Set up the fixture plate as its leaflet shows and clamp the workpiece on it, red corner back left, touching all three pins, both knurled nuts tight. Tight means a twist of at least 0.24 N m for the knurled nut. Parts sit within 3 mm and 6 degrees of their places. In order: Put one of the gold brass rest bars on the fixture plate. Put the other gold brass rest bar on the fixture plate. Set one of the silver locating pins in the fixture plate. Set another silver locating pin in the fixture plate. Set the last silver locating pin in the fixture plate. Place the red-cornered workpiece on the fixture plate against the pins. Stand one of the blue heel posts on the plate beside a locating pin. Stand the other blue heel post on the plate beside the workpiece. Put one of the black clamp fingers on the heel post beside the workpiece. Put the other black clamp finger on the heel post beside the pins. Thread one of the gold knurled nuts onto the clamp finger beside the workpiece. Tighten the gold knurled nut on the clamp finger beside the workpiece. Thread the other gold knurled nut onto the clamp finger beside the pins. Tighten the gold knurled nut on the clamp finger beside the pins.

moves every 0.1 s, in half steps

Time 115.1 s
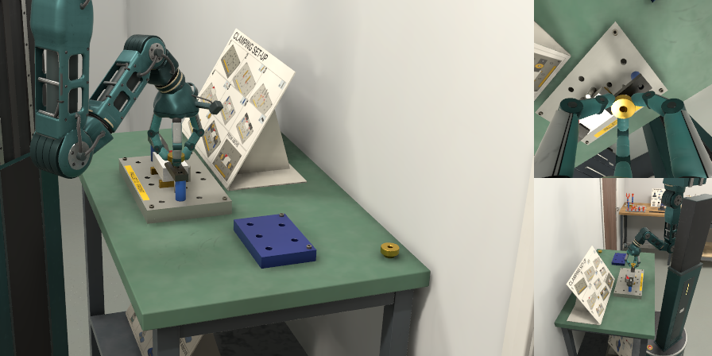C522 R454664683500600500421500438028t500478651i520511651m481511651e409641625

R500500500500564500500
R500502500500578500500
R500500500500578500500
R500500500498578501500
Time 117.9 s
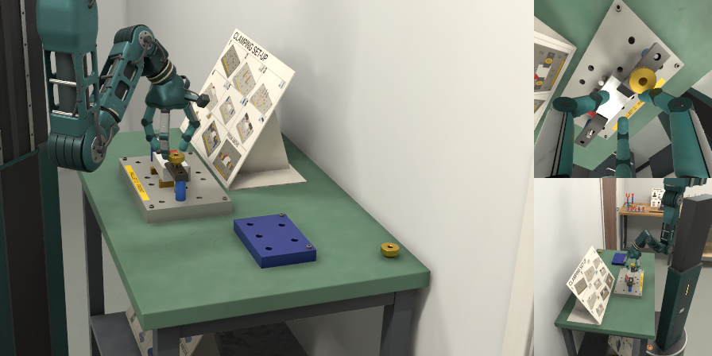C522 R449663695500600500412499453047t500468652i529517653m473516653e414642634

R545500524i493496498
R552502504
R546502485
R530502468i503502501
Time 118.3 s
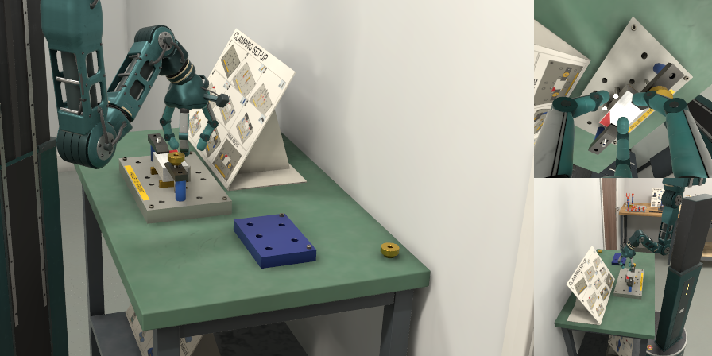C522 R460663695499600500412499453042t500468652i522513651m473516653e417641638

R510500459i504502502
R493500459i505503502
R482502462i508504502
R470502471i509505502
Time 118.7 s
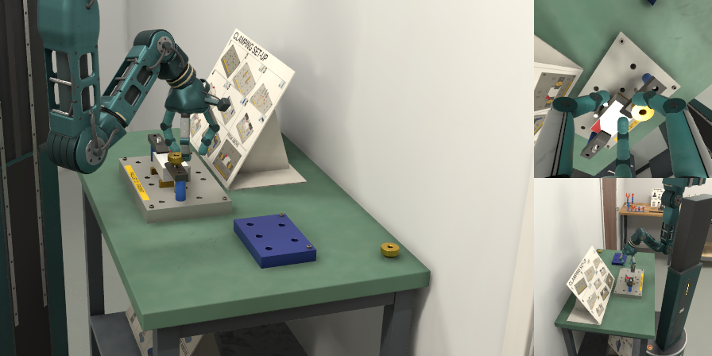C522 R460663687501600500412501453043t500468652i523513651m473516653e414642633

R455502482i509505502
R451502497i505503502
R456500510
R470500526
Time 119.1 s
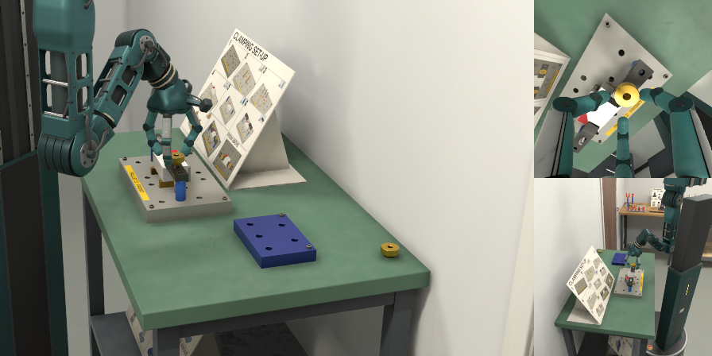C522 R450663687500600500412500453049t500468652i531518654m473516653e412641628

R485502535i497498499
R499502539i496498499
R512500538i493496498
R528498534i491495498
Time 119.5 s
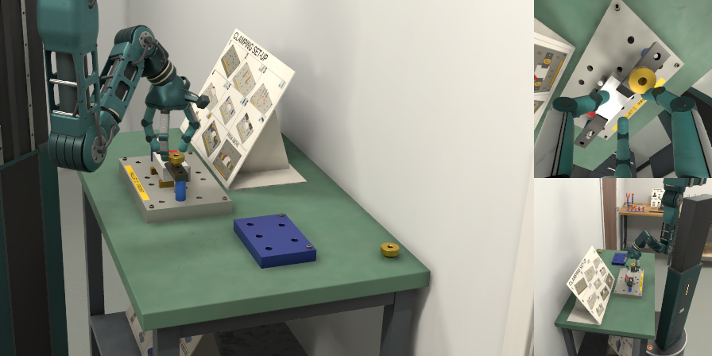C522 R449664694499600499411499454051t500468652i534519654m473516653e414642634

R546498526i490494498
R560500509i492495498
R555506487
R536504467
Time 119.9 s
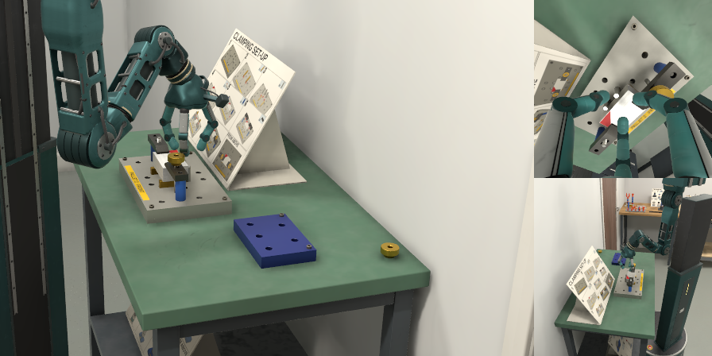C522 R460664695499600499411499454043t500468652i522513651m473516653e417641638

R512500456i503502501
R491496458i504502501
R481498465i505503502
R472502475i506503502
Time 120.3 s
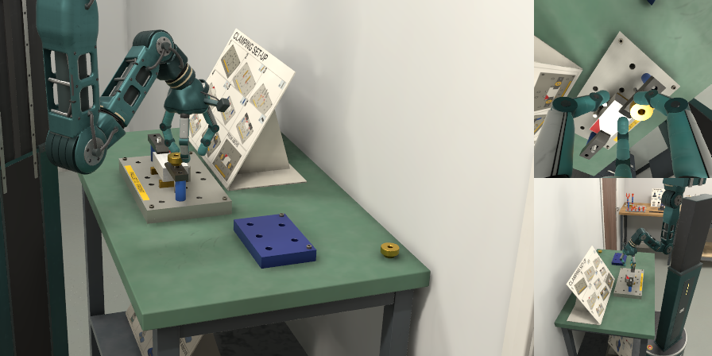C522 R459663687501600500412501453045t500468652i525514652m473516653e414642632

R462502483i506503502
R471502493
R484500498
Ri498499499
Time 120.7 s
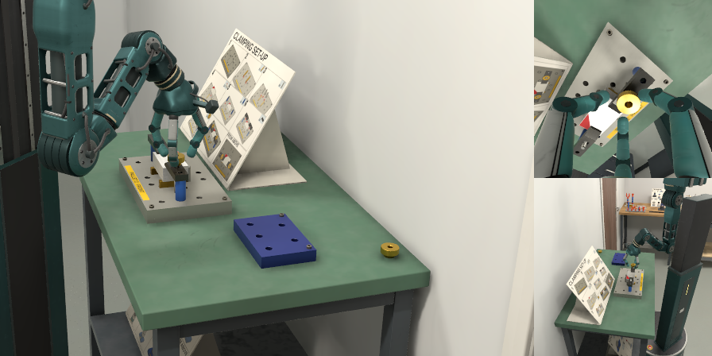C522 R454663685500600500412500453049t500468652i530517653m473516653e411641629

hold
Ri497498499
hold
R491500504i496498499
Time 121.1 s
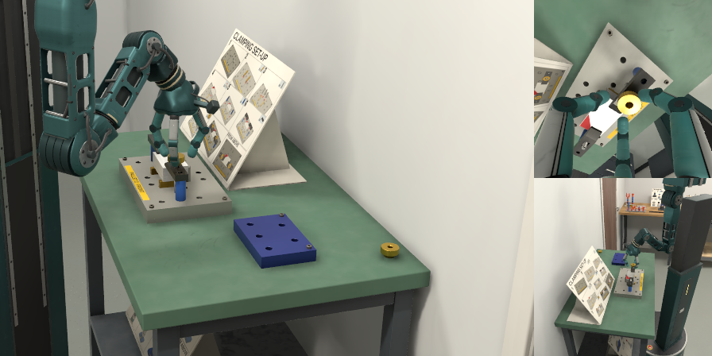C522 R454663685500600500412500453048t500468652i530517653m473516653e411641629

R476500510i496497499
R471500519i495497499
R476500530i494496499
R488500538i493496498
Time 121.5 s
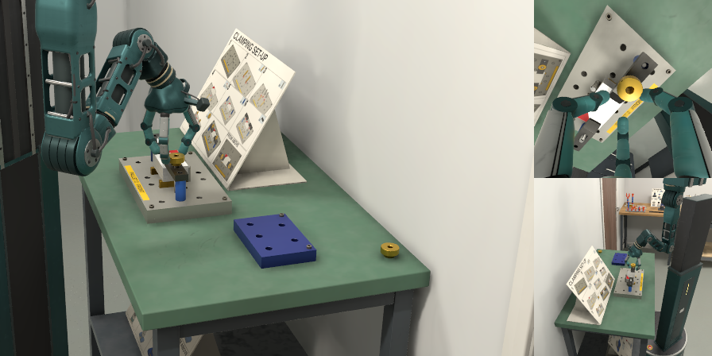C522 R449664689500600500412500453049t500468652i531518653m473516653e412641629

R503500542
R522500541i492495498
R538500534i492495498
R548502514i496498499
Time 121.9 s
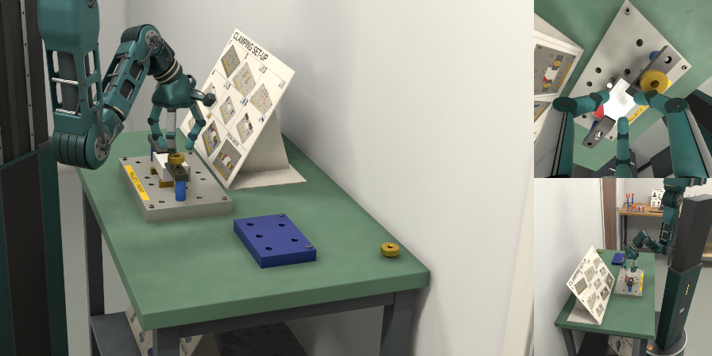C522 R453663697500600500411500454043t500468652i523513651m473516653e416641637

R547502493i501500500
R537500475i504502501
R521500463i506503502
R504500459i506503502
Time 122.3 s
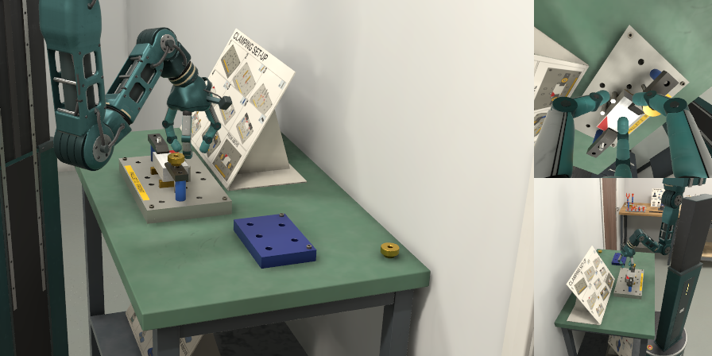C522 R460664691500600500412500453043t500468652i523513651m473516653e416642637

R487502460i507504502
R475502467i507504502
R464502476i508505502
R455500491i505503502
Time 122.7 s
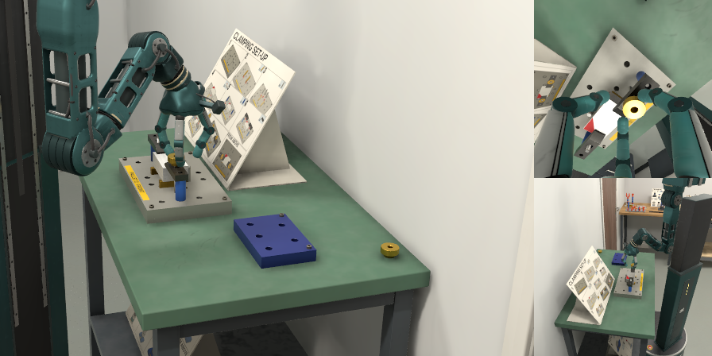C522 R456664686500600500412500453049t500468652i531518653m473516653e412641630

R456500504
R466500517i499499500
R478502529i497498499
R492502538i496498499
